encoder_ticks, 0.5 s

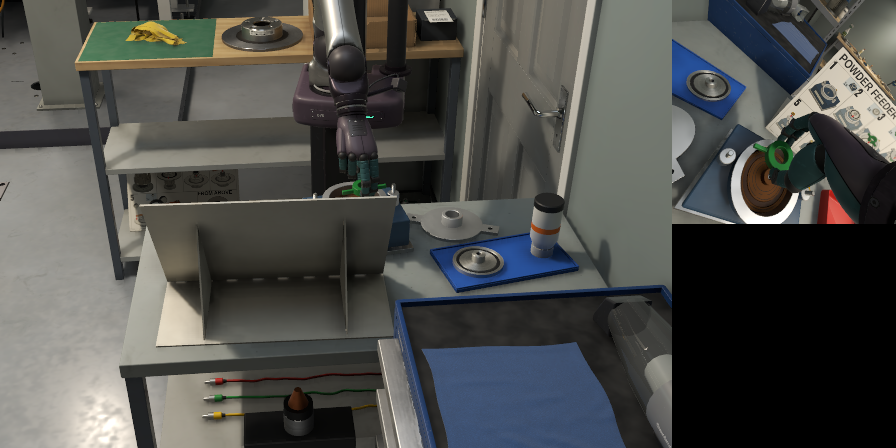R joints 1 30 12 88 -3 26 -6, 645 105 143, -1 0 -100, 97 26 -1, 40, tips 15 19 124, 24 74 125, 7 75 125, -10 41 57, -21 40 52. Torso joints 645. Base. Camera 2093 168 958, -84 -7 -53, -8 100 0
2063,2390,2183,3049,2017,2344,1982,40,15,19,124,24,74,125,7,75,125,-10,41,57,-21,40,52,645,0,0,2048

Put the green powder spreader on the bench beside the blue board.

2070,2636,2337,2731,2015,2477,1726,26,16,37,121,23,65,124,6,65,122,-10,42,56,-22,42,50,645,0,0,2048
